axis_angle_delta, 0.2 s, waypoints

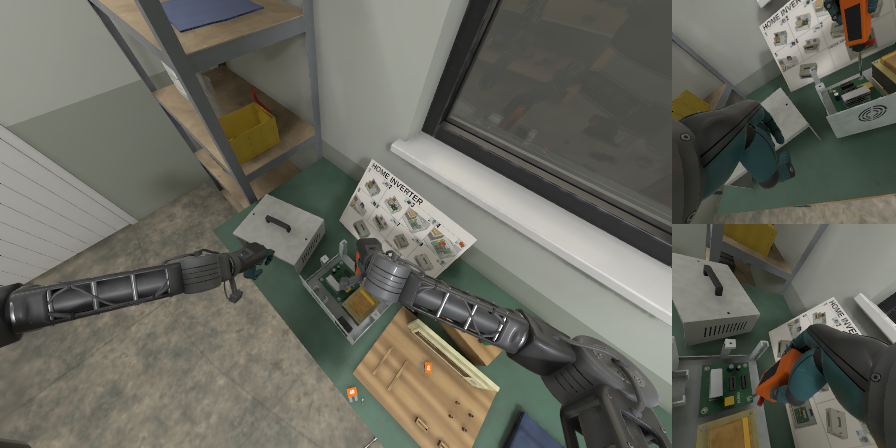R 476 -13 212, 1 0 -100, 97 26 1, 36, tips 15 20 124, 21 70 125, 3 71 125, -13 67 122. L 416 276 172, 0 1 -100, -94 35 0, 6, tips 18 -32 106, 18 -62 108, 7 -43 74, -10 -40 66. Base. Head 11 59. Camera 226 13 827, 51 10 -86, 20 -98 0

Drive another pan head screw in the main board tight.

right position: 0.1 -0.1 -0.2; gripper: 2.0; thumb: 0.2 4.2 -1.6; index: -0.1 -2.5 -0.8; middle: 0.1 -1.3 -0.4; ring: 0.1 -0.7 -0.2
left position: 0.0 0.0 0.0; gripper: 0.6; thumb: 0.0 0.0 0.0; index: 0.0 0.0 0.0; middle: 0.0 0.0 0.0; ring: 0.0 0.0 0.0
base: 0.0 0.0 0.0
head: 0.1 0.0
